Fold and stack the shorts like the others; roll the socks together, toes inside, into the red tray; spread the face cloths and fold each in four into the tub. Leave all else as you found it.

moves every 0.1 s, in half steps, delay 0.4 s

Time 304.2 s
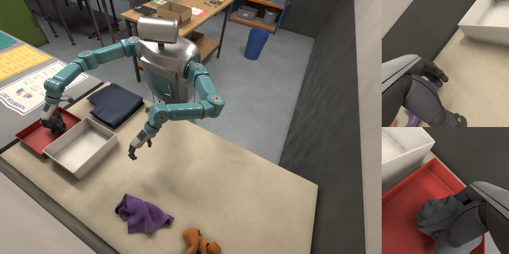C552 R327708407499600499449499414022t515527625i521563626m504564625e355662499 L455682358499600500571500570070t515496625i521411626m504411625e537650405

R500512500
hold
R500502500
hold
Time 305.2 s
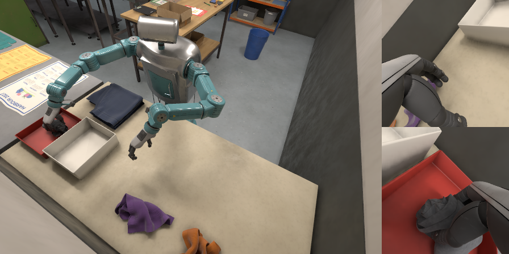C552 R327713407500600500449500414022t515527625i521563626m504564625e355664498 L455682358499600500571500570070t515496625i521411626m504411625e537650405

Ri500506500m500505500
Rt500498500i500502500
Rt500499500i500501500m500501500
Rt500496500i500503500m500504500
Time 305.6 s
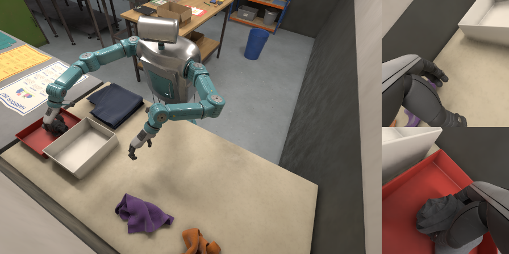C552 R327713407500600501449501414031t515524625i521569626m504570626e356664498 L455682358500600500571500570070t515496625i521411626m504411625e537650405

hold
Rt500497500
hold
hold
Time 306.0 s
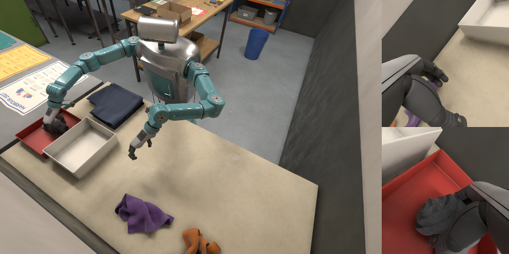C552 R327713407500600501449501414042t515518624i521576625m504575625e356664498 L455682358499600500571500570070t515496625i521411626m504411625e537650405

Rt500498500i500503500m500502500
Rt500496500i500505500m500505500
Rm500504500
hold
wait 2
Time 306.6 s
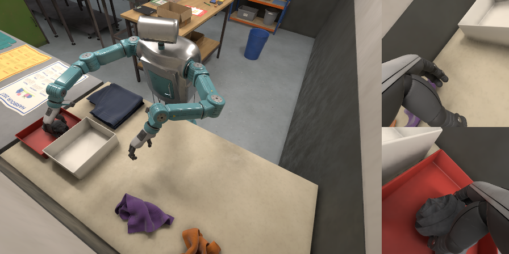C552 R327713407500600501449501414051t515514624i521580626m504580625e356664498 L455682358499600500571500570070t515496625i521411626m504411625e537650405

Rt501498500i500502500m500502500
Rt501495500i500505500m500505500
hold
Ri500503500
hold
Rt500499500
Rt500497500i500502500m500502500
